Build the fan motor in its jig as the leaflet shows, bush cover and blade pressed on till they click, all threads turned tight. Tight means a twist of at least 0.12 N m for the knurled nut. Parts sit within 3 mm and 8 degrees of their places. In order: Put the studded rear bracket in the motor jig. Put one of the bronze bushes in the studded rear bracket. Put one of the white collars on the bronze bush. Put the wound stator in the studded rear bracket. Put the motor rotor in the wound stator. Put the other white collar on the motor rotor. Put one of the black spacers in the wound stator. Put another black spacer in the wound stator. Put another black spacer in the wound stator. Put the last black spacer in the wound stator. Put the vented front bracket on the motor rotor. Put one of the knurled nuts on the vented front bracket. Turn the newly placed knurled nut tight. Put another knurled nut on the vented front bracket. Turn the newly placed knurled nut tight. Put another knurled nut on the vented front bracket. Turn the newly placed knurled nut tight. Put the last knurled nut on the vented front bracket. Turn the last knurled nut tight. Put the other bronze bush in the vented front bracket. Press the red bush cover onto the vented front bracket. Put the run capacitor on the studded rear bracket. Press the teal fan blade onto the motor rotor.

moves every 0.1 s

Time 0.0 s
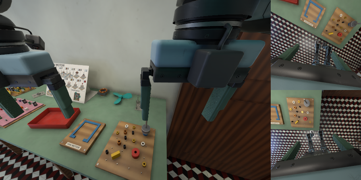C529 R517534283500600500600500499110e591502275 L445538288499600500600501499110e378509262 E501530

hold
R500498500e499503504 L500498500
R500493499e496507510 L500493499e501503507
R500487499e494506513 L500486499e502503512
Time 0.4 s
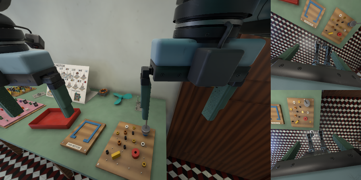C529 R517533283499600500600501499110e590505278 L445538288499600500600501499110e378512263 E501530

R500481500501500500500e492501512 L500481500e503496510
R500475500e491496510 L500475500501500500500e504490508
R500473499e490492507 L500473499e505487507
R500476500e493489504 L500476499e504486504
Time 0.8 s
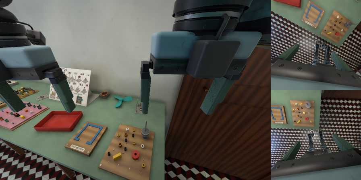C529 R517531285499600501600501499110e586513285 L445536291499600501600501499110e380517270 E501530

R500479500e496486501 L500480500e503486502
R500480500e497483499 L500480500e502484501
R500479499e499480497 L500479499e502482499
R500479499e500479495 L500479499e501480497
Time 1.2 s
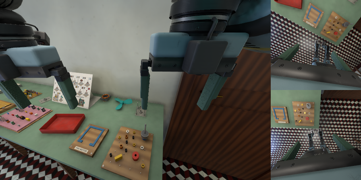C529 R517532289499600501600501499110e585516288 L445537294499600501600501499110e381520273 E501530

R500482499501500500500e500481496 L500481500e501481497
R500481500e500480495 L500480500501500500500e501480496
R500480500e500479494 L500481500e501480495
R500482500e500481494 L500482500e501482496
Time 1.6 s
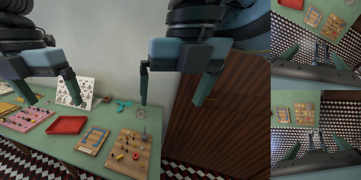C529 R517533293499600502600501499110e585517290 L445538298499600502600501499110e382521276 E501530

R500482500e500482494 L500482500e502482496
R500483501499500500500e500482494 L500483501e502482495
R500488502e501485493 L500488501499500500500e501483494
R500494502499500500500e501489494 L500495502498500500500e500487494
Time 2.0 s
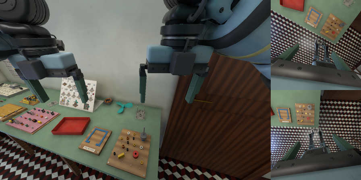C529 R517537300499600501600501499110e585519294 L446542306499600501600501499110e383524281 E501530

R500501502 L500502503e501497499
R500503502
hold
hold
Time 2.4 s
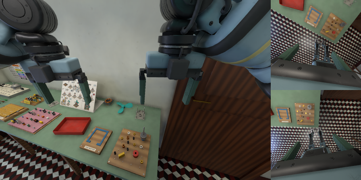C529 R517539302499600500600501499110e586521295 L446544307499600500600501499110e383525282 E501530

R500497498500500500500
E500504
E502520
E504540
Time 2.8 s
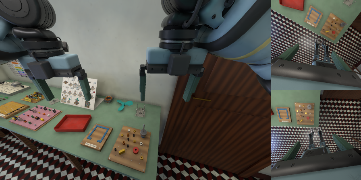C532 R517538302499600500600501499110e586519295 L446543308499600500600501498110e383524282 E501532

E505551
E504541
hold
hold
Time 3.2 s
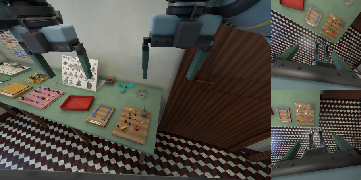C541 R518535303499600500600501497110e587516295 L447540310499600500600501497110e384520286 E502542

hold
R500500500
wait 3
B501502500
B502508499
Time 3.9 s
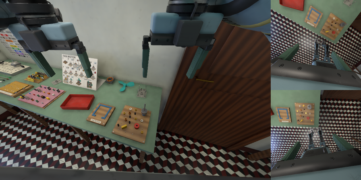C542 R518535303499600500600501497110e587516295 L447539310499600500600501497110e383520286 E502542

B503514498
B505520498
B507525498
B508529497
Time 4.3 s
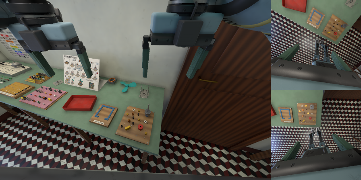C542 R518535303499600500600501497110e587516295 L447539310499600500600501497110e384520286 E502542

B508532497
B509534497
B509534497
L499500500 B509534497
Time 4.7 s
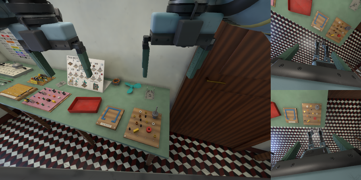C542 R518535303499600500600501497110e587516295 L447539310499600500600501497110e384520286 E502542

B508532497
B508529497
B507525497
B505520498
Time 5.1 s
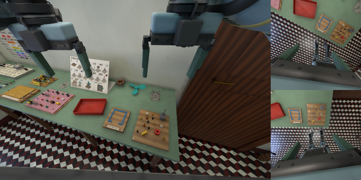C542 R518535303499600500600501497110e587516295 L447539310499600500600501497110e384520286 E502542

B504514499
B502508499
B501504499
B503505499
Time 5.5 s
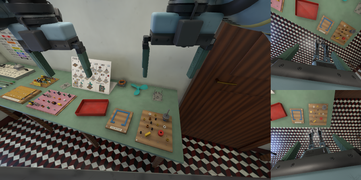C542 R518535303499600500600501497110e587516295 L447539310499600500600501497110e384520286 E502542

B508510499
B514517499
B519523498
B522528497
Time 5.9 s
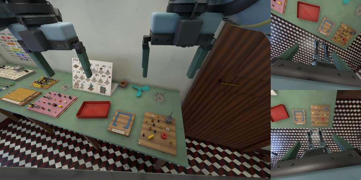C542 R518535303499600500600501497110e587516295 L447539310499600500600501497110e383520286 E502542

B524531497
B526533497
B527534496
B526533496
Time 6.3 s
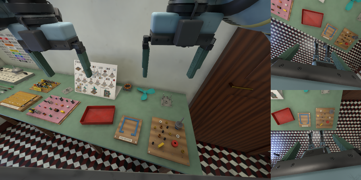C542 R518535303499600500600501497110e587516295 L447539310499600500600501497110e384520286 E502542

B524531497
B522527498
B518522498
B514517498
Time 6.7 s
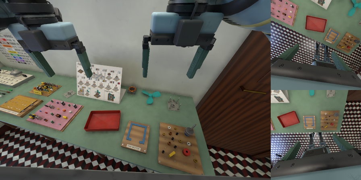C542 R518535303500600500600500497110e587516294 L447539310499600500600501497110e384520285 E502542

B509511499
B503505499
hold
hold
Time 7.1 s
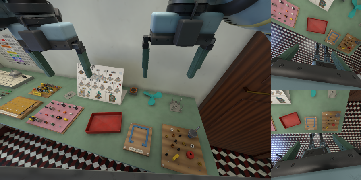C542 R518535303499600500600501497110e587516294 L447539310499600500600501497110e384520285 E502542

hold
hold
hold
hold
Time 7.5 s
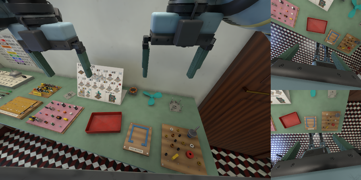C542 R518535303499600500600501497110e587516295 L447539310499600500600501497110e384520285 E502542

hold
R509503509500514500460e513489490
R519508520500530500460e524479480
R527519527500541500460e529476474
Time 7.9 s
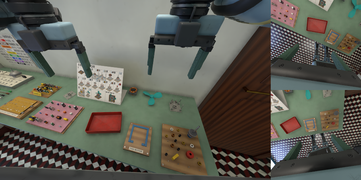C542 R522536308500600500597500475093e592511290 L447539310499600500600501497110e384520286 E502542

R530531530500547500460e527486478 Le499497498
R531538531500548500463e523504489
R530542531500547500500e519515497
R529539531501546500500e516513497
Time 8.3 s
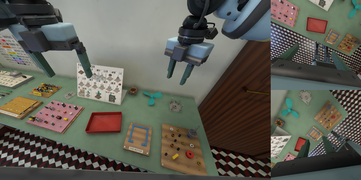C542 R535552321499600500557500418042e602511284 L447539310499600500600501497110e383519285 E502542

R529542530501546499500
R528542528501545499500
R528541528501545500500
R528543529500544500500
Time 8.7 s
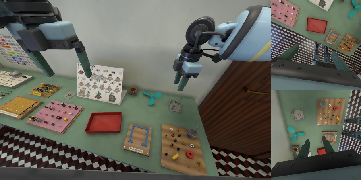C542 R548570334500600500490500401042e608518285 L447539310499600500600501497110e384519285 E502542

R527544528500543500500
R527544528501543499500
R526544527501543499500
R526545527501542500500
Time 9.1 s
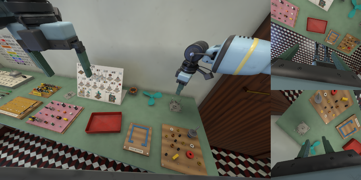C542 R560590347500600500431500428042e609528287 L447539310499600500600501497110e383519285 E502542

R526545526501541500500
R525545526500540500500
R523546525500538500500
R521546522500535499500
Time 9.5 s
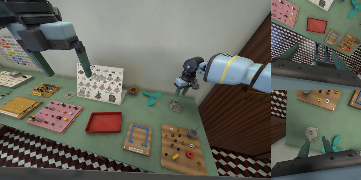C542 R571610359500600499402499481042e606539292 L447539310499600500600501497110e383519285 E502542

R518542519501530499500
R512532514501521500500
R506521507501511500500
R502511503
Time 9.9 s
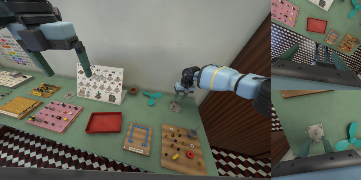C542 R577625365500600500401500515042e601547295 L447539310499600500600501497110e383519285 E502542

R500504501
R499501500500500500500
hold
hold
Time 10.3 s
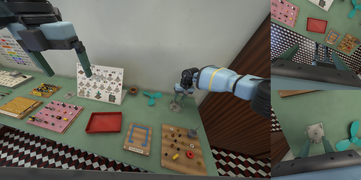C542 R577626365500600500401500515042e601548295 L447539310499600500600501497110e383519285 E502542

hold
R502507502
R503517504
R502530503e489515505
R500539502
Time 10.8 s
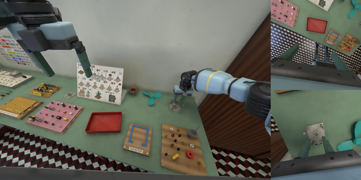C542 R578633366500600500401500515042e598552296 L447539310499600500600501497110e383519285 E502542

R500543500
R500541499
R500526500
R500511501
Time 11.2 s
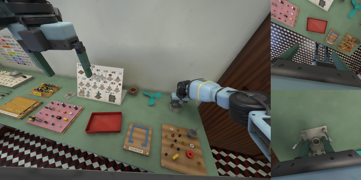C542 R578650366500600500401500515042e592563297 L447539310499600500600501497110e383519285 E502542

hold
hold
hold
R500500500500500500481
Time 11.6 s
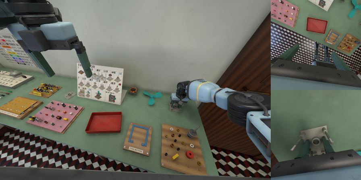C542 R578650366500600500401500515042e592563297 L447539310499600500600501497110e383519285 E502542

hold
hold
hold
hold
R500500500500500500493
R500500500500500500504
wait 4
R500495500
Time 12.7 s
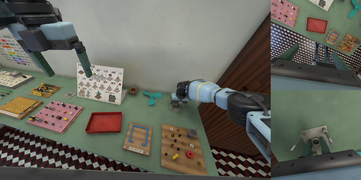C542 R578650366500600500401500515028e592563297 L447539310499600500600501497110e383519285 E502542

R497489499500498500500
R487479494500484500500
R475473487500469500500
R466474483501458499500
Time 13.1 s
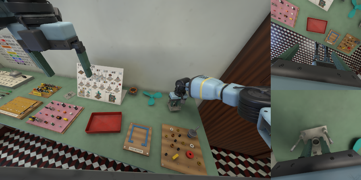C542 R570641363500600501402501483028e596557297 L447539310499600500600501497110e383519285 E502542

R461481480501452500500
R459487479500450500500
R459489480500450500500e497488502
R459491480501450501500e494490503
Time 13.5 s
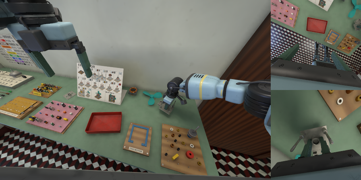C542 R552635353500600503442502419028e597550297 L447539310499600500600501497110e383519285 E502542

R459492480501450501500e493494504
R458493480500450501500e490496505
R458496479500449501500e487498506
R458494480500450502500
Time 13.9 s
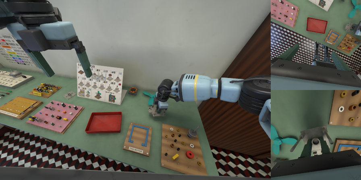C542 R534633344497600503515503401028e593548299 L447539310499600500600501497110e383520285 E502542

R459497478500450501500
R459500478500449501500
R459500479500450502500
R459502479499450502500
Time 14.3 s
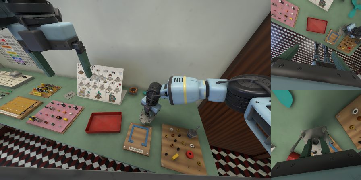C542 R516633334494600499580504440028e585549302 L447539310499600500600501497110e383520285 E502542

R460507479499451501500e471506507
R465514481499457501500e470509506
R472518485500465501500
R485513491500479501500
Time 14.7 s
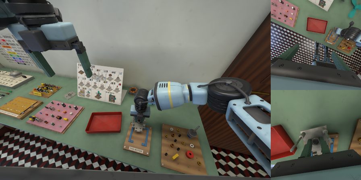C542 R502639326495600495600505495028e573554304 L447539310499600500600501497110e384519285 E502542

R496504498
R500499500
hold
B500500499
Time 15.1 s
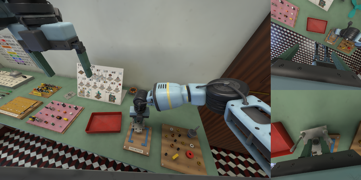C542 R501639326494600495600505497028e571555304 L447539310499600500600501497110e383520285 E502542

B496505493
B490512482
B484520470
B480527461
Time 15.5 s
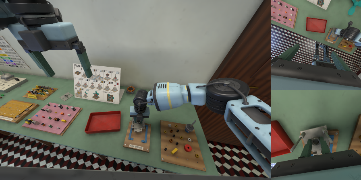C542 R501639326494600495600506497028e571555306 L447539310499600500600501497110e383520284 E502542

B477530457
B477530457
B480526461
B485520470
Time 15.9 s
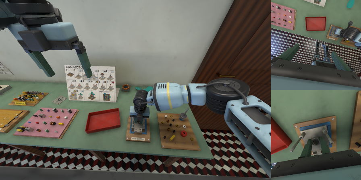C542 R502639327495600495600505497028e572555307 L447539310499600500600501497110e384520285 E502542

B491512482
hold
hold
hold
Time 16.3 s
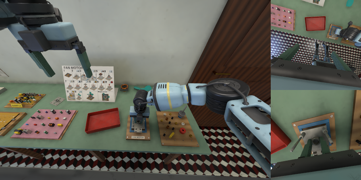C542 R501639326494600495600505497028e571555304 L447539310499600500600501497110e383520285 E502542

hold
hold
hold
hold
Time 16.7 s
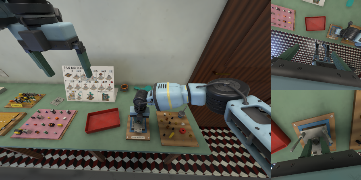C542 R501639326495600495600505497028e572555304 L447539310499600500600501497110e384520285 E502542

hold
R499504500
R499508499501500501500
R499508499
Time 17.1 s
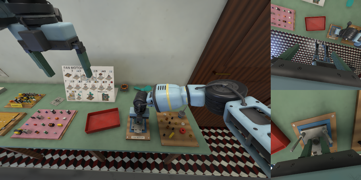C542 R501642326494600496600506497028e571556304 L447539310499600500600501497110e384520285 E502542

R500506500
R500504500
R500504500
R501502502
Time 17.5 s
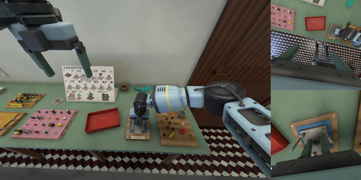C542 R501644326494600496600506497028e571557304 L447539310499600500600501497110e383520285 E502542

R502501502
R502501501501500499500
R500502500502500498500
R500503500503500497500
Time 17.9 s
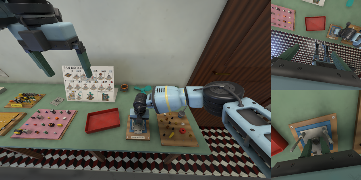C542 R501645327496600498600504497028e570558304 L447539310499600500600501497110e383520285 E502542

R500503500503500496500
R499502499502500497500
hold
R500500500
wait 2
